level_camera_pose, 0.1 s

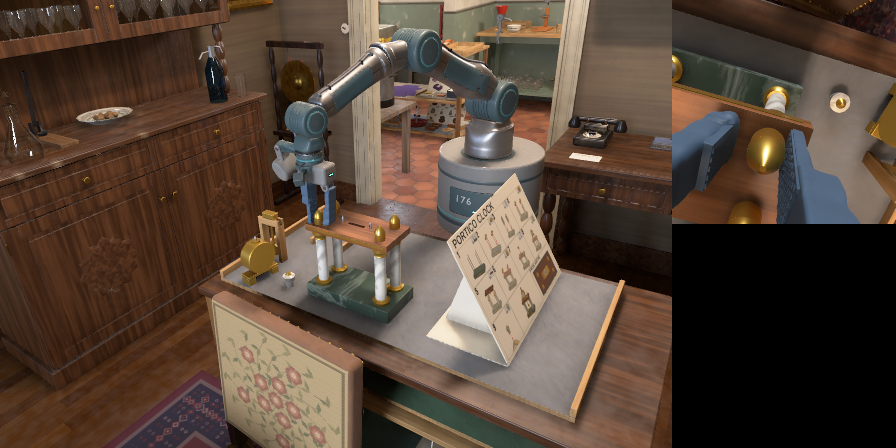R -86 561 1144, 0 100 0, -81 0 59, 35. Base. Camera 796, -3 45 89, 100 6 0
R478640536500600500419500559035 B500500500

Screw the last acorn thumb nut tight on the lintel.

R478640535500600500409500541035
